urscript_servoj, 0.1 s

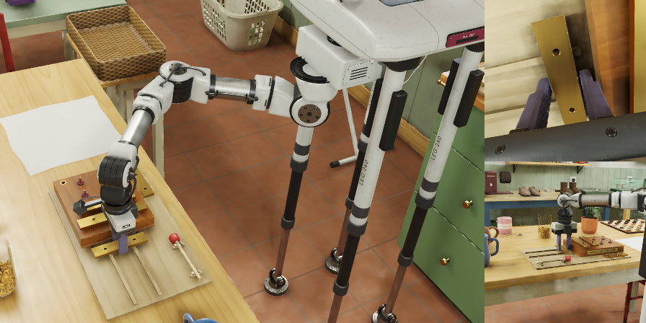R joints 34 97 -95 85 -83 85 50, 813 83 29, 0 0 -100, 1 -100 0, 35. Torso joints 519. Camera 1137 1140 1182, -41 -66 -63, -88 47 7
servoj([0.5941, 1.6847, -1.6627, 1.4826, -1.4508, 1.4881, 0.8724])
rq_move(175)
set_torso([0.519])

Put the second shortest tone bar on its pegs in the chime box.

rq_move(210)
